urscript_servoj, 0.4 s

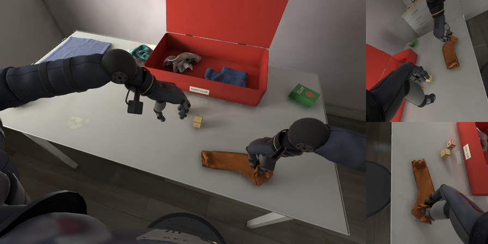R joints 70 54 -91 126 64 -70 26, 371 -163 60, -26 -29 -92, 59 70 -39, 0, tips 14 39 125, 20 54 126, 3 52 125, -13 47 122, -28 49 109. L joints 67 61 -73 127 77 -58 4, 427 135 161, 0 1 -100, -48 88 0, 44, tips 15 -17 124, 21 -77 125, 4 -76 125, -13 -77 121, -28 -79 109. Torso joints 639. Base. Head 15 55. Camera 120 19 600, 55 15 -82, 26 -97 0
servoj([1.2151, 0.9341, -1.5962, 2.2007, 1.1186, -1.2236, 0.4458]) # right
rq_move(255) # right
set_thumb([0.014, 0.039, 0.125]) # right
set_index([0.020, 0.054, 0.126]) # right
set_middle([0.003, 0.052, 0.125]) # right
set_ring([-0.013, 0.047, 0.122]) # right
set_little([-0.028, 0.049, 0.109]) # right
servoj([1.1756, 1.0571, -1.2680, 2.2140, 1.3492, -1.0081, 0.0638]) # left
rq_move(139) # left
set_thumb([0.015, -0.017, 0.124]) # left
set_index([0.021, -0.077, 0.125]) # left
set_middle([0.004, -0.076, 0.125]) # left
set_ring([-0.013, -0.077, 0.121]) # left
set_little([-0.028, -0.079, 0.109]) # left
set_torso([0.639])
set_base([0.000, 0.000, 0.0000])
set_head([0.2604, 0.9613])

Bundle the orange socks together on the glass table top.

servoj([1.2422, 0.8288, -1.6407, 2.1040, 1.1577, -1.2808, 0.4548]) # right
set_thumb([0.018, 0.066, 0.114]) # right
set_index([0.020, 0.037, 0.119]) # right
set_middle([0.004, 0.046, 0.123]) # right
set_ring([-0.013, 0.048, 0.122]) # right
set_little([-0.028, 0.050, 0.109]) # right
rq_move(138) # left
set_ring([-0.013, -0.077, 0.122]) # left
set_base([0.000, 0.000, -0.0001])
